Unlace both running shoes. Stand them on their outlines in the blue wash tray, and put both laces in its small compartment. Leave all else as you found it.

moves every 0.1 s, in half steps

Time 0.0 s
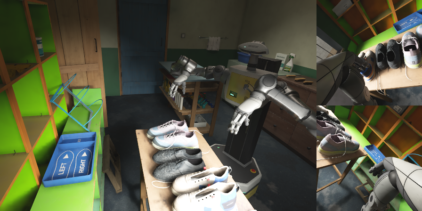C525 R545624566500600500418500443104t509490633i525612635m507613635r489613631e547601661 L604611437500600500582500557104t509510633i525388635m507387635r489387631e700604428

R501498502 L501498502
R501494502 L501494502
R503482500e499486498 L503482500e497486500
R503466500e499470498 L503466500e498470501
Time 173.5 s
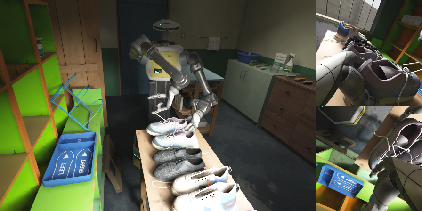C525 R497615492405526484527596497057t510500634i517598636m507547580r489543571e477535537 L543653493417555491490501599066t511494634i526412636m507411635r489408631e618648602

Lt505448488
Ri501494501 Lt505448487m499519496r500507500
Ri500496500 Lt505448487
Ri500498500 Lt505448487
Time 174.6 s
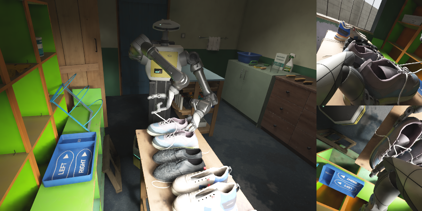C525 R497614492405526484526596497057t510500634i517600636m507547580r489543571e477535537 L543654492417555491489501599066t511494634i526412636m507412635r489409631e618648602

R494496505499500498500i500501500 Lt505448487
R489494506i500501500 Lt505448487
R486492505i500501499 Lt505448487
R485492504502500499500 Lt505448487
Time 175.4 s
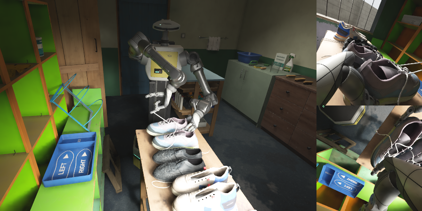C525 R493612493405528484529596497061t510500634i515608634m507547580r489543571e473532537 L543653492417555491490501599066t511494634i526412636m507412635r489409631e618648602

R484492505i501490502 Lt505448487
R484492505500502500500i501489502 Lt505448487
R484492505i501489502 Lt505448487
R484490505i502488502 Lt505448487
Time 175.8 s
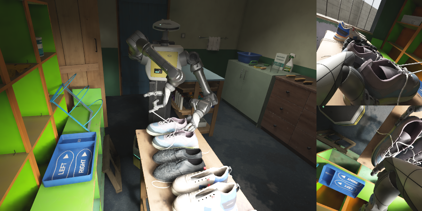C525 R491611493405529485529596497061t510500634i515606634m507548580r489543571e470530538 L543653493417555491490501599066t511494634i526412636m508412635r489409631e618648601

R484490505500500500500i502487502 Lt505448487
R484490505i502487502 Lt505448487
R481490505i501487502 Lt505448487
R482490504502500499500i501488502 Lt505448487
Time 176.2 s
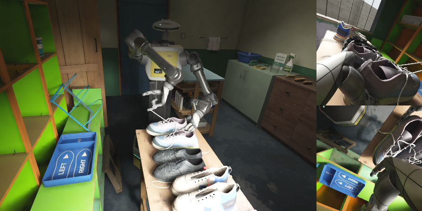C525 R489610494406529484530595497059t510500634i516602635m507547580r489543571e468528538 L543653493417555491490501599066t511494634i526412636m508412635r489409631e618648601

R484490505 Lt505448487
R484492505 Lt505448487
R484492505 Lt505448487
R484490505 Lt505448487
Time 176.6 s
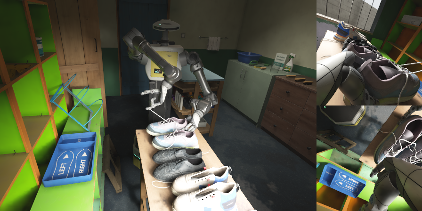C525 R487609494406531484531595497057t510500634i516600636m507547580r489543571e465527538 L543653493417555491490501599066t511494634i526412636m508412635r489409631e618648602

R484490505 Lt505448487
R484490505500500500500i501492501 Lt505448487
R484492505i502492501 Lt505448487
R484492505 Lt505448487
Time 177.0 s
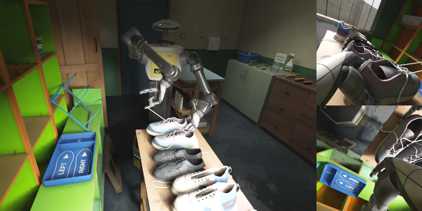C525 R485608495406531484532595497058t510500634i516601635m507547580r489543571e463525539 L542653493417555491490501599066t511494634i526412636m508412635r489409631e618648601

R484490505 Lt505448487
R482490506500500500500i501491501 Lt505448487
R482490506i501491501 Lt505448487
R484490505 Lt505448487
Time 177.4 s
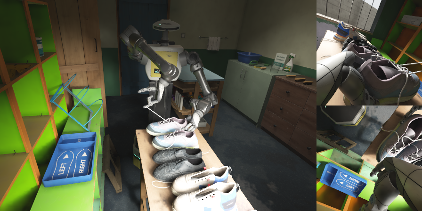C525 R483606495407532484533594497059t510500634i517602635m507547580r489543571e460524539 L542653493417555491490501599066t511494634i526412636m508412635r489409631e618648601

R484490505503500500500 Lt505448487
R484490505 Lt505448487
R486492505i500494501 Lt505448487
Ri500495501 Lt505448487
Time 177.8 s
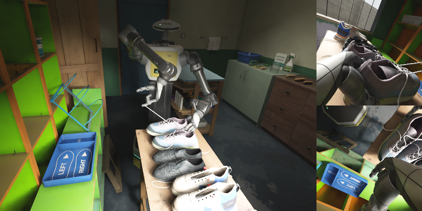C525 R481605496407532484533594498057t510500634i517599636m507547580r489543571e458523540 L543653492417555491489501599066t511494634i526412636m507412635r489409631e618648602

Ri500496501 Lt505448487
Lt505448487
Ri500497501 Lt505448487
Ri500497500 Lt505448487
R491498505i500498500 Lt505448487
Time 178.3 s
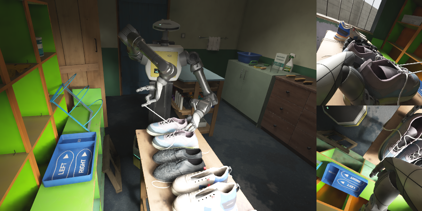C525 R481605496407532485533594498057t510500634i516599636m507547580r489543571e458523540 L543653492417555491489501599066t511494634i526412636m507412635r489409631e618648602

R479498512499500498500 L498500501500500497500t505448487
R467498516i501498500 L498502501501498494500t505448487
R458500520 L497504500499498493500t505448487
R456500522 L498504501499498493500t505448487
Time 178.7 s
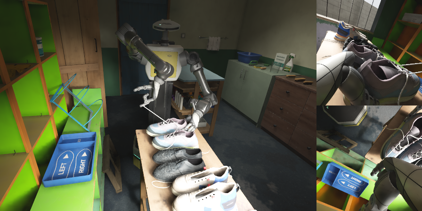C525 R476605498407533484534594498061t510500634i515607634m507547580r489543571e452521541 L542654492419558490489501599066t511494634i526412636m508412635r489409631e617648601

R455500520i502490502 L500506500501498492500t505448487
R455498520i502487503 L502506499501498492500t505448487
R456498519500502500500i502484504 L502506499502498493500t505448487
R471500515i499500500 L497498502499500496500t505448487
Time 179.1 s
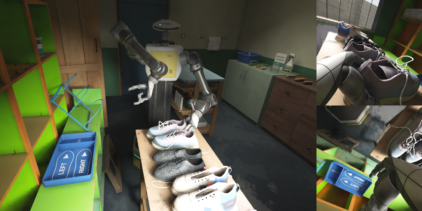C525 R467606502407533484534594497056t510500634i517597636m507547580r489543571e445518543 L542656492423563490488501599066t511494634i526412636m507412635r489409631e616648600

R486500511502500499500i499505499 L498496501499500498500t505448487
Lt505448487
Lt505448487
L500498503t505448487
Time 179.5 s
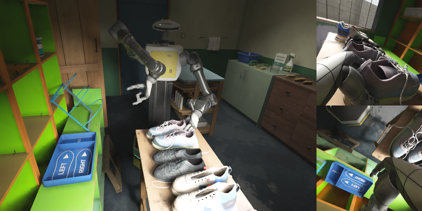C525 R466606503407534484535594498058t510500634i516601635m507547580r489543571e443518543 L542656492423564490488502599066t511494634i526412636m507412635r489409631e616648600

Lt505448487
Lt505448487
R495496504 L500494503t505448487
R494494505 Lt505448487
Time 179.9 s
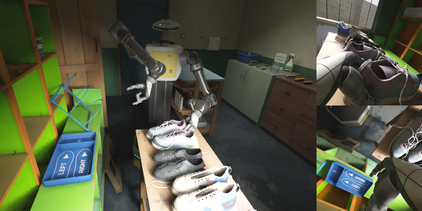C525 R466606503407534485535594498058t510500634i516601635m507547580r489543571e443518543 L542656492423563490488502599066t511494634i526412636m507412635r489409631e616648600

Lt505448487
Lt505448487
Lt505448487
Lt505448487
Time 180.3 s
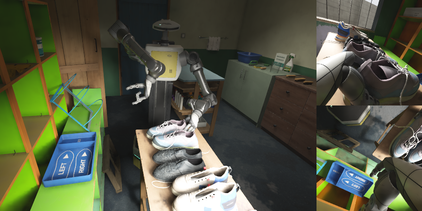C525 R465605503407534485535594498058t510500634i516601635m507547580r489543571e442518544 L542656492423563490488502599066t511494634i526412636m507412635r489409631e616648600

Lt505448487
L498502501t505448487
L498508501t505448487
L500512503t504448487
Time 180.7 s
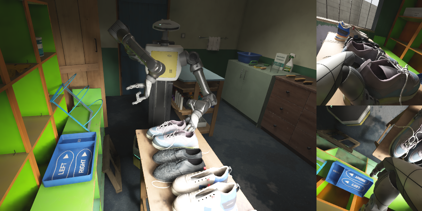C525 R465605503407534485535594498058t510500634i516601635m507547580r489543571e442518544 L542657492423563490488502599066t511494634i526412636m507412635r489409631e616648600

L500512503501500502500t504448488
L500514503t504448488
Lt504448488
L498514501t504448488
Lt504448488
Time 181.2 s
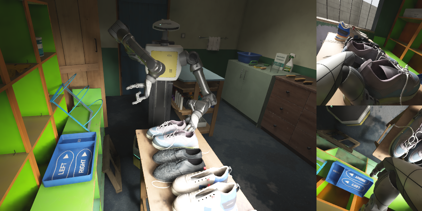C525 R465605503407534485535594498058t510500634i516601635m507548580r489543571e442518543 L542657492423563489488503599066t511494634i526413636m508412635r489409631e616648600

Lt505448488
Lt505448488
L500514503t505448488
L500516503t505448488
R506500498501500494500 Lt505448488
R518502494502500486500 Lt505448488
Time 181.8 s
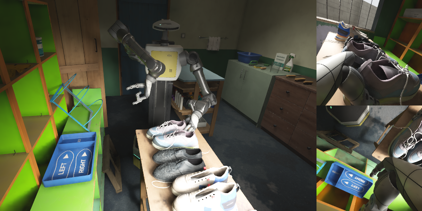C525 R466605503408537485537593498058t510500634i516601635m507547580r489543571e442518543 L542657492423563489488503599066t511494634i527413636m508412635r489409631e616648600

R531506488503498475500 Lt505448488
R542508482505496464500 Lt505448488
R551508481507496454500 Lt505448488
R556510477508496448500 Lt505448488
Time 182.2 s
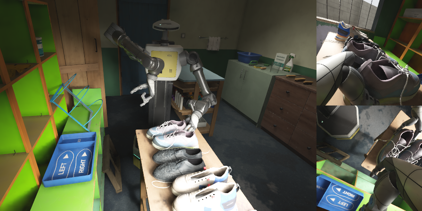C525 R476608500422560485561579503058t510500634i516601635m507547580r489543571e436522543 L542657492423563489488503599066t511494634i527413636m508412635r489409631e616648600

R559514475507496444500 Lt505448488
R562518475507496444500e458550492 Lt505448488
R560524476506496449500 Lt505448488
R558528477504496454500 Lt505448488
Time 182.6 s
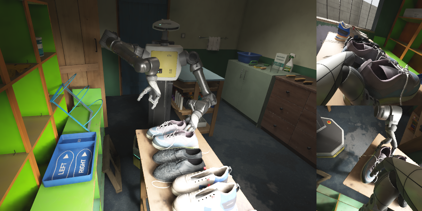C525 R490613495449585487585552509058t510500634i516601635m507547580r489543571e428531541 L542657492423563489488503599066t511494634i527413636m508412635r489409631e616648600

R554534481504498459500 Lt505448488
R551536483503498465500 Lt505448488
R549540488504498469500 Lt505448488
R549542488504498469500 Lt505448488
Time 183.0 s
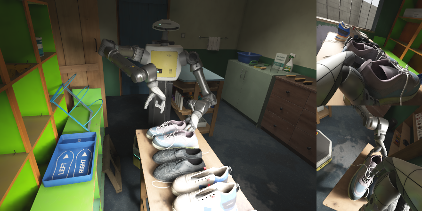C525 R501621491471595490595530511058t510500634i516601635m507547580r489543571e426544538 L542657492423563489488503599066t511494634i527413636m508412635r489409631e616648600

R547542489502498470500 Lt505448488
R547542489502498470500 Lt505448488
R541538491503498475500 Lt505448488
R534532491502498480500 Lt505448488
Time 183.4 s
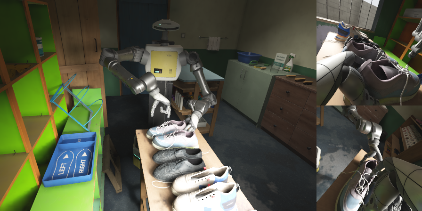C525 R511630489489599492598512513058t510500634i516601635m507547580r489543571e426557536 L542657492423563489488503599066t511495634i527413636m508412635r489409631e616648600

R522518496500500487500 Lt505448488
R510508500499500493500 Lt505448488
Lt505448488
R500500500 Lt505448488
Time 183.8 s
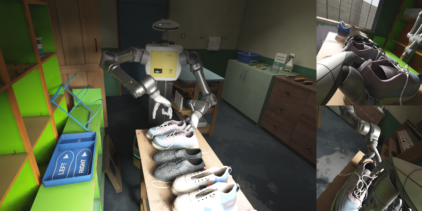C525 R513631489494599492599507513058t510500634i516601635m507547580r489543571e426561536 L542657492423563489488503599066t511494634i527413636m508412635r489409631e616648600

Lt505448488
Lt505448488
Lt505448488
R502500499 Lt505448488
Lt505448488
R502500499 Lt505448488
Lt505448488
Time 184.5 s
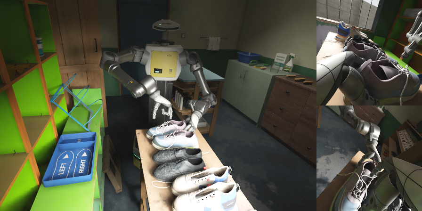C525 R514631488494599492599507513058t510500634i516601635m507547580r489543571e426562536 L542657492423563489488503599066t511495634i527413636m508412635r489409631e616648600

Lt505448488
R500504500 Lt505448488
R499520498500498500500 Lt505448488
R498532497 Lt505448488
R498536497 Lt505448488
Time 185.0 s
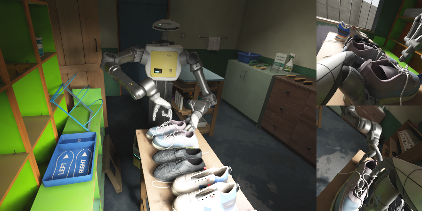C525 R513635488494600492599507514058t510500634i516601635m507547580r489543571e427564536 L542657492423563489488503599066t511495634i527413636m508412635r489409631e616648600

R498532497 Lt505448488
R500530500 Lt505448488
R500528503 Lt505448488
R500526503 Lt505448488
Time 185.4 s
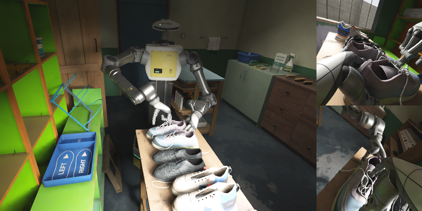C525 R513642488494600492599507514058t510500634i516601635m507547580r489543571e428568536 L542657492423563489488503599066t511495634i527413636m508412635r489409631e616648600

R500522500500500503500 Lt505448488
R500516500497500510500 Lt505448488
R503504500496500518500 Lt505448488
R504490502497502528500 Lt505448488
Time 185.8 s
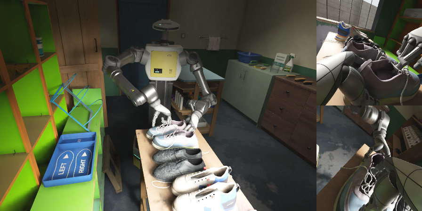C525 R513645488487599491598514514058t510500634i516602635m507547580r489543571e431567535 L542657492423563489488503599066t511495634i527413636m508412635r489409631e616648600

R507478502495502536500 Lt505448488
R507472502495502539500 Lt505448488
R508474504495502539500 Lt505448488
R508478504494504538500 Lt505448488
